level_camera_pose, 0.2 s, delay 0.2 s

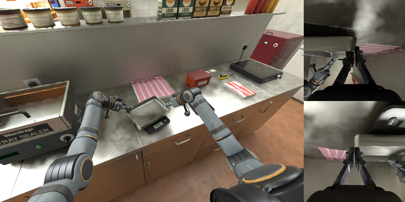R 103 530 553, -39 77 50, -79 -1 -61, 2. L -137 533 533, 58 68 45, -61 -1 79, 2. Camera 1457, 0 67 74, 100 0 0
R526633388461577550421499439002 L466633383558568545439499579002

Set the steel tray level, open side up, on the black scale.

R525636388461578550421500439000 L465636384559566546438500579000
